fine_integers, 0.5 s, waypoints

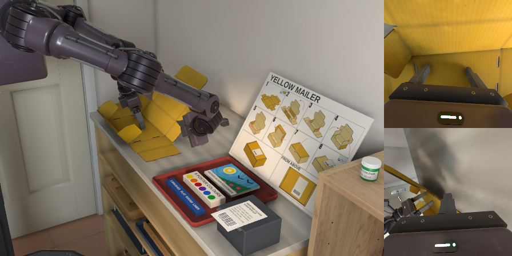R 552 -157 27, 1 79 -61, -1 -61 -79, 0. L 470 55 17, 26 -5 -97, -18 -98 0, 90. Base. Camera -124 -1415 748, 44 79 -44, 87 -49 0
55157,-15747,2687,-22231,181,-111,0,47017,5536,1681,30788,-2776,4085,8989,0,0,0

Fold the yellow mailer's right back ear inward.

50666,-10567,5837,-22275,239,-168,43,46892,5510,839,30802,-2793,4023,9020,33,28,1
